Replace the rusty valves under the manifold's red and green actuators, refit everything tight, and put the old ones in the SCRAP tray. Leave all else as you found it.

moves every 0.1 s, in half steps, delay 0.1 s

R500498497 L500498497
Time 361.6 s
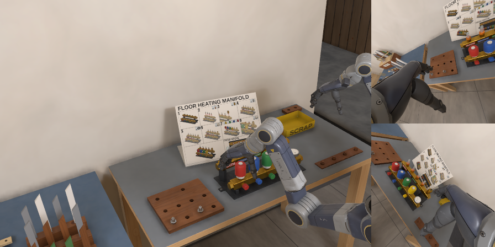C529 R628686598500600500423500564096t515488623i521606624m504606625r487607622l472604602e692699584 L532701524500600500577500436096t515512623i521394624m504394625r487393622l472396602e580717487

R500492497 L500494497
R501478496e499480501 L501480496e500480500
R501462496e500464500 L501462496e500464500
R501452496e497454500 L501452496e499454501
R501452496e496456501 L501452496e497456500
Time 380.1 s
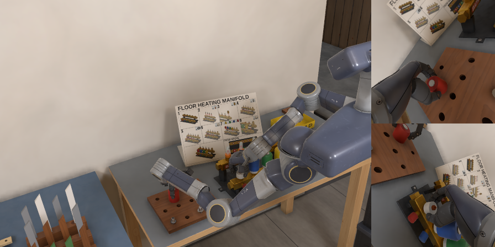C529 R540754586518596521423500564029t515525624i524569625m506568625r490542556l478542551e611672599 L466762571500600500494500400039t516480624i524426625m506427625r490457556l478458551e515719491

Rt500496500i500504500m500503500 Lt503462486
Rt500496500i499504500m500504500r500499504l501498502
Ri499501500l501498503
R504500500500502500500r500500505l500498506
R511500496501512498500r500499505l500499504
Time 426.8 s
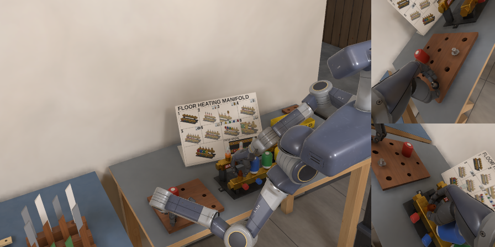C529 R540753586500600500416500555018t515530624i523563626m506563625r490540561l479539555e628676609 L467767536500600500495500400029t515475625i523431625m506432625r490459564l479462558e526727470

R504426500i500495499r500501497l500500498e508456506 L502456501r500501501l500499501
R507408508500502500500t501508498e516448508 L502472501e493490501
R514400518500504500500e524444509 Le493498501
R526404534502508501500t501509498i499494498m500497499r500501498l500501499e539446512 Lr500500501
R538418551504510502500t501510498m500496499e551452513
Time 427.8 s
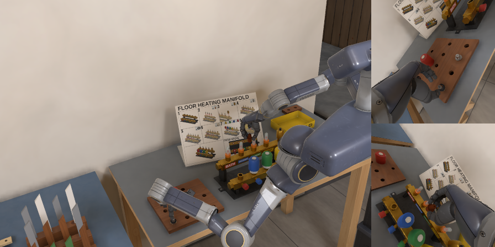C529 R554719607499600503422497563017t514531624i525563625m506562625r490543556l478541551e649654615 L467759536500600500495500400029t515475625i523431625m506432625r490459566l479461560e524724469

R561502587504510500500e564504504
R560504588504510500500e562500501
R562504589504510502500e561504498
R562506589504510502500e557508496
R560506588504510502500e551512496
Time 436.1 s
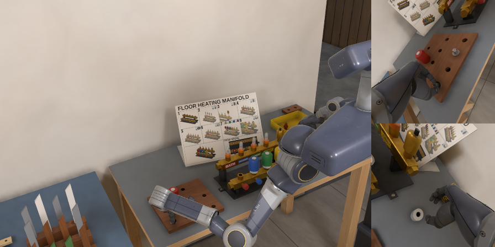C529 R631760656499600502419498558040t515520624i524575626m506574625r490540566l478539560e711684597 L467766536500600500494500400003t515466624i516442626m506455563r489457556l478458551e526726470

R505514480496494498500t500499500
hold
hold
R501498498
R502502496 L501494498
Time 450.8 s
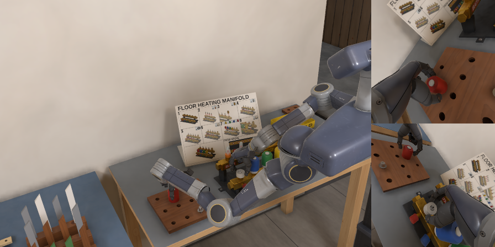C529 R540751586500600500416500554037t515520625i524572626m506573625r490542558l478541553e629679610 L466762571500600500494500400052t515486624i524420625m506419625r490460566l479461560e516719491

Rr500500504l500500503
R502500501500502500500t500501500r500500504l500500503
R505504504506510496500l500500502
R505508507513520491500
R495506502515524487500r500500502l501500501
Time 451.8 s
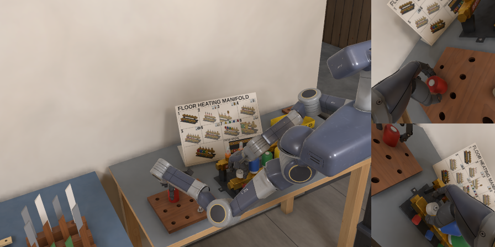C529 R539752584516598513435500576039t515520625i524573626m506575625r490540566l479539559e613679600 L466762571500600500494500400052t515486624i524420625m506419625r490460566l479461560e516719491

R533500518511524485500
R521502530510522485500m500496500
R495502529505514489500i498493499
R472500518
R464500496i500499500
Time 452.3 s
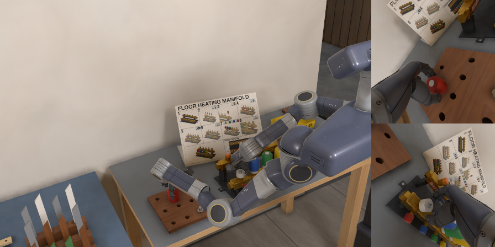C529 R543752589529594517449500586037t515521625i523573625m506573626r490540566l479539559e608679594 L466762571500600500494500400052t515486624i524420625m506419625r490460566l479461560e516719491

R467500476i500501500
R484498464e477498474
R507498466t505505499
R532498484
R545500504t501500500m500499499
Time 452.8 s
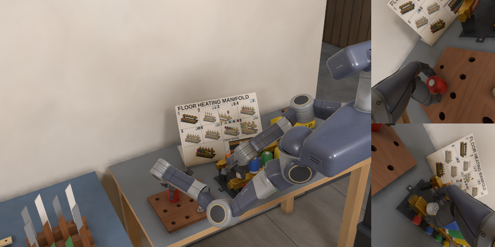C529 R540752583529594518449500586040t516521624i523574625m507577626r490540566l479539559e604680590 L466762571500600500494500400052t515486624i524420625m506419625r490460566l479461560e515719491

R541502522t499499500i500499500
R526502530m500496499
R498502528i499493500m500499500
R472500518i500498500
R462500495m500501500e471500468
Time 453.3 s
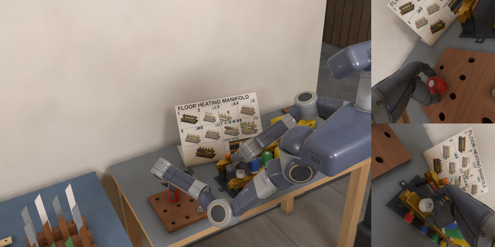C529 R543753589529594517449500586037t515520624i523572625m506573625r490540566l479539559e608680594 L467762571500600500494500400052t515486624i524420625m506419625r490460566l479461560e516719491

R467498476i500501500
R486496464t504504500i500501500
R509498467t505506500
R532500484t502503500
R545500504t500501500
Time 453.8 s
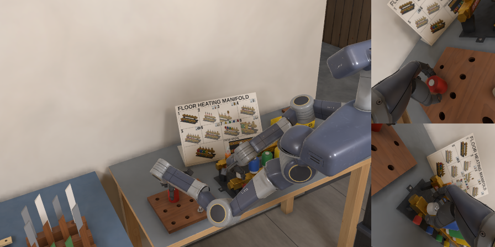C529 R539753583529594517449500586039t516521624i524573625m507577626r490540566l479539559e603680589 L466762571500600500494500400052t515486624i524420625m506419625r490460566l479461560e516719491

R541500522t499499500m499495499e524494529
R525500532i499494499m499495499e518492522
R498498528i499493499m500499500
R472498518i500498500
R462500495
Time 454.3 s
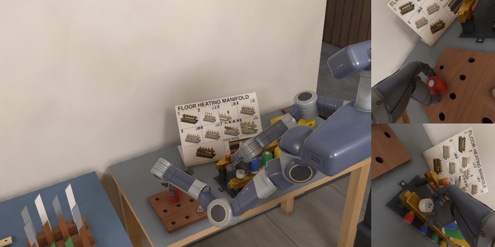C529 R542753590529594517449500586038t515520624i524572625m506573625r490540566l479539559e607679593 L466762571500600500494500400052t515486624i524420625m506419625r490460566l479461560e516719491

R467500476i500501500
R486498464t504504500
R509498467t505506500
R533498482t502503500e506498510
R545498504t500501500e522490528
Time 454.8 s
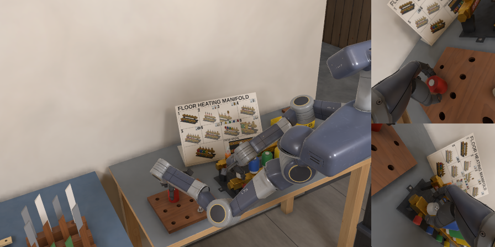C529 R539753583529594517449500586039t516520624i524573625m507576626r490540566l479539559e603681589 L466762571500600500494500400052t515486624i524420625m506419625r490460566l479461560e516719491

R541500522i500499500
R526502530m500495499
R498500528t500499500i499493500m500499500
R473500518i500498500
R462500495
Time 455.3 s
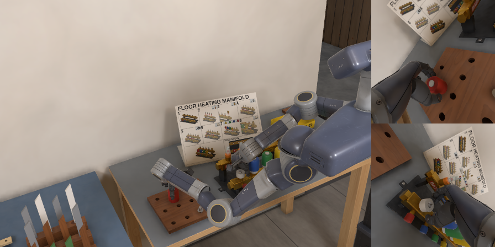C529 R543753589529594517449500586037t515521624i524572625m507573625r490540566l479539559e608680594 L467762571500600500494500400052t515486624i524420625m506419625r490460566l479461560e516719491

R467500476i500501500
R486496464t503504500
R507496468t504506500
R512498479t501503500e495496496
Rt500501500
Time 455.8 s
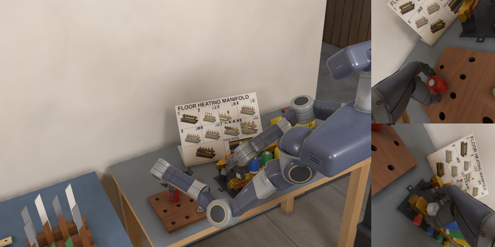C529 R538753583529594517449500586039t515521624i524573625m507575626r490540566l479539559e603681589 L466762571500600500494500400052t515486624i524420625m506419625r490460566l479461560e515719491

Rt500499500
Rm500496499
R508500497m499495499
R526498501
R543496507501500498500m499494499
R540498519m499492498
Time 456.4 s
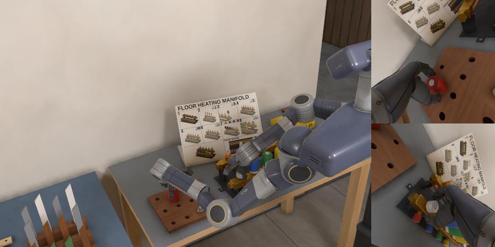C529 R542753584529594518448500586042t515520624i525579626m506576626r490540566l479539559e605680592 L466763571500600500494500400052t515486624i524420625m506419625r490460566l479461560e515719491

R524500529i499494499m500493498
R498500528i499492499m501500500
R473498518i499496500m501503501
R462498495i500500501e475496473
R467500476i500501500
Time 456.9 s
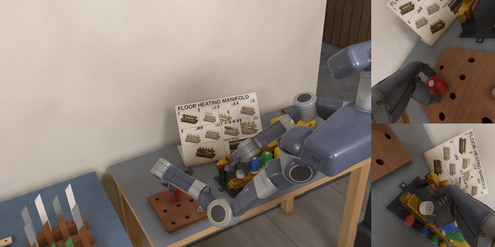C529 R541753589530594517449501586038t514519624i523572625m507572625r490540566l479539559e607680593 L466762571500600500494500400052t515486624i524420625m506419625r490460566l479461560e516719491

R486498464t503503500i500501500
R509498467t503505500
R534498485t501502500
R547498505
R542500520m499494499
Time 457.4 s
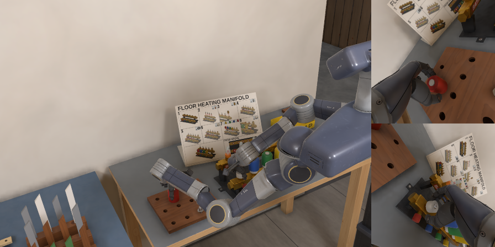C529 R542753584529594518448500586042t515521625i525579626m507577626r490540566l479539559e605680591 L466762571500600500494500400052t515486624i524420625m506419625r490460566l479461560e515719491

R526502530i499494499m499495499
R498500528i499493499m500499500e503496504
R472500518e487496485
R462500495i500499500m500501500e473502469
R467500476i500501500e475502468
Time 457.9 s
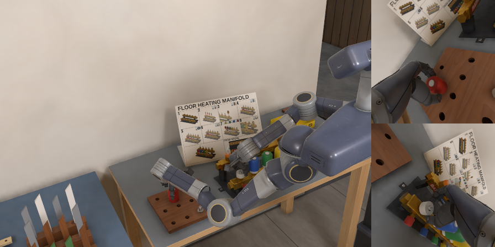C529 R541753589530594518449500586039t514519625i524572625m506573625r490540566l479539559e606679593 L466762571500600500494500400052t515486624i524420625m506419625r490460566l479461560e516719491

R486498464
R509496467
R533498482
R545500504
R541500522m500494499
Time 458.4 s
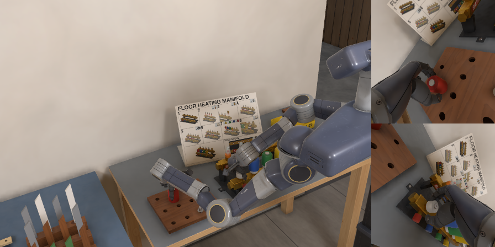C529 R541753583529594518448500586043t515520625i524577625m507579626r490540566l479539559e603680589 L466762571500600500494500400052t515486624i524420625m506419625r490460566l479461560e516719491

R527500531i499494500m500494499
R498500528i499493500m500498500
R472500518m500501500
R463500494i500500499m500501500e475496473
R467498476i500501500
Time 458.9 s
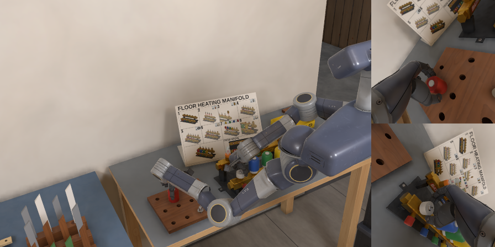C529 R541753589530594517449501586039t514519625i524572625m506573625r490540566l479539559e606680593 L466762571500600500494500400052t515486624i524420625m506419625r490460566l479461560e516719491

R485496466
R511498468
R535500483
R545500504
R542500520
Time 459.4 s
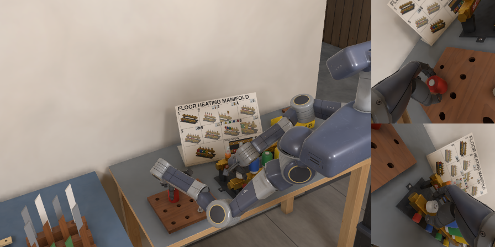C529 R542753584529594518448499586043t515520625i525579626m507577626r490540566l479539559e605680591 L466762571500600500494500400052t515486624i524420625m506419625r490460566l479461560e515719491

R526500530i499494499m499495499
R498500528i499492499m500499500
R472500518i500497500e487496485
R463500494i500500501
R467498476i500501500
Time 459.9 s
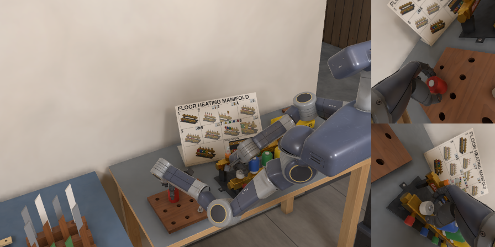C529 R541753589530594518449500586039t514519625i524572625m506573625r490540566l479539559e606680593 L466762571500600500494500400052t515486624i524420625m506419625r490460566l479461560e515719491

R486498464i500501500
R509498467t503504500
R534498485
R547498505e522494528
R542500520m499494499e524492529
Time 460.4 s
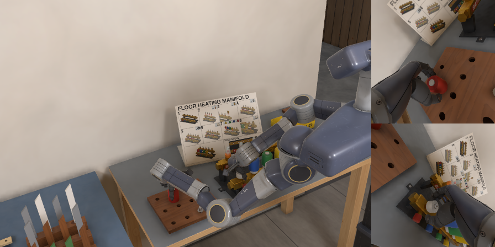C529 R541753583529594518448500586042t515521625i524577626m507578626r490540566l479539559e604681589 L466762571500600500494500400052t515486624i524420625m506419625r490460566l479461560e516719491

R526502530i499494499m499495499
R498500528i499492499m500499500
R475500519i499497500
R479500508m500501500
Ri500501500
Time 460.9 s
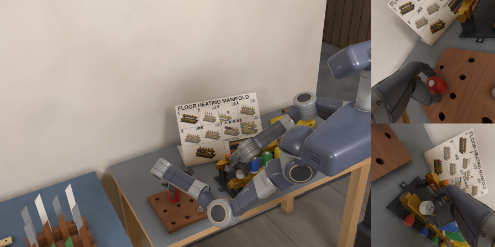C529 R541754590530594518449500586038t515520625i523572625m506573625r490540566l479539559e607680593 L466762571500600500494500400052t515486624i524420625m506419625r490460566l479461560e516719491

R500498500
hold
R498498499
R483496490499500502500t502503499
R471494477t503504499
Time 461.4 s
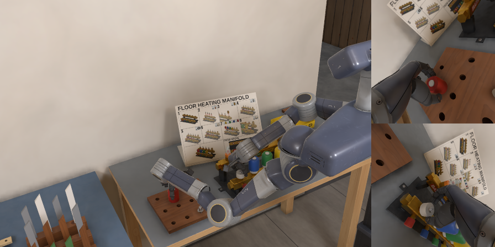C529 R541754590530594518449500586041t513518625i524573625m506573625r490540566l479539559e606680592 L466762571500600500494500400052t515486624i524420625m506419625r490460566l479461560e516719491

R482494467501500503500
R507496468t505508499e495494493
R532500484
R545498504t499500500
R541500522t498498501
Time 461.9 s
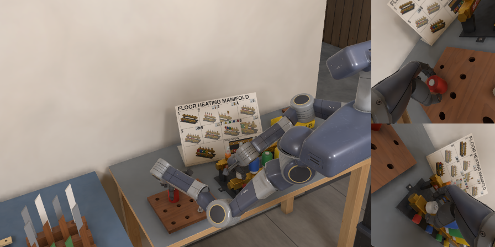C529 R540753584528594518448499586038t517523624i524575626m506577626r490540566l479539559e604680590 L466762571500600500494500400052t515486624i524420625m506419625r490460566l479461560e515719491

R525500532m500496500
R495500529i499495500m500499500
R470498517i500499500
R463500494
R467498476e472500467
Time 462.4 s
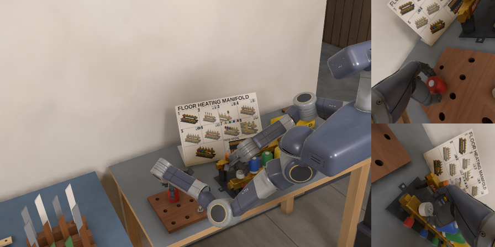C529 R541753590530594518449500586041t512517625i524573626m506573625r490540566l479539559e607680593 L466762571500600500494500400052t515486624i524420625m506419625r490460566l479461560e516719491

R485496466t505505500e477498474
R507498468t506507499e492498489
R533500482
R545498504t500501500
R540500523t499499500
